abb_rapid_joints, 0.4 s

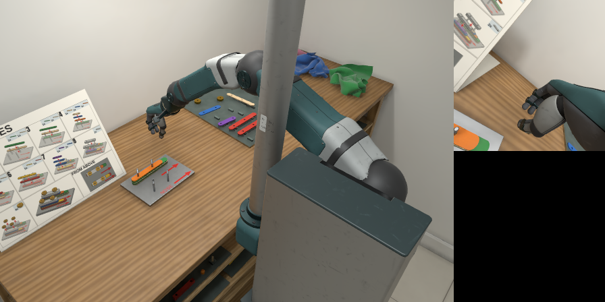R joints -85 65 64 13 0, 115 738 94, 0 2 -100, 9 100 2, 20, tips 15 29 124, 24 64 125, 6 65 125. Torso joints 719. Base. Camera -548 -150 924, 58 50 -64, 67 -74 3
MoveAbsJ [-84.5,64.8,64.3,12.7,-0.2], vmax, fine, tool0;
g_MoveTo 20.0;
Set_thumb [14.9,29.4,124.2];
Set_index [23.8,64.1,125.5];
Set_middle [6.3,64.7,124.9];
Set_torso [719.2];
Set_base [0.0,0.0,0.0];

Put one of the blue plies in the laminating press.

MoveAbsJ [-79.3,77.7,38.2,25.6,-0.4], vmax, fine, tool0;
g_MoveTo 20.1;
Set_thumb [15.0,30.2,124.1];
Set_index [23.7,63.6,125.3];
Set_middle [6.4,64.8,124.9];
